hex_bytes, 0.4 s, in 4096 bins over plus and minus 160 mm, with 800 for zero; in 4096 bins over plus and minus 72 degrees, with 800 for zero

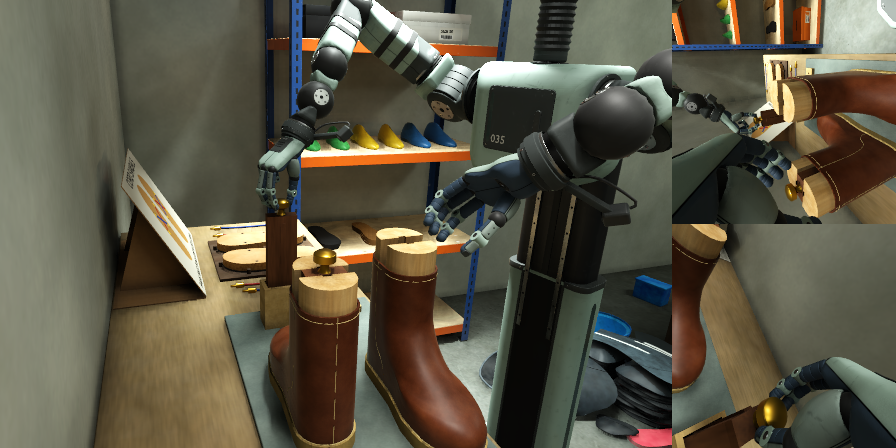R -93 263 903, 2 100 0, -73 2 -69, 23, tips 12 21 105, 21 57 106, 6 57 105, -8 36 47. L 145 202 559, -63 74 -23, 28 -6 -96, 51, tips 13 -8 104, 18 -71 105, 3 -71 106, -10 -72 102. Base. Camera 1325, 1 32 95, 100 -3 0

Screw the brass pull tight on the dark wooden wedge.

8078058017FD808D42E487FF7D680D80081980080381B80380080781280480D8038008008005E8800800800800800800800800800800800800800800800
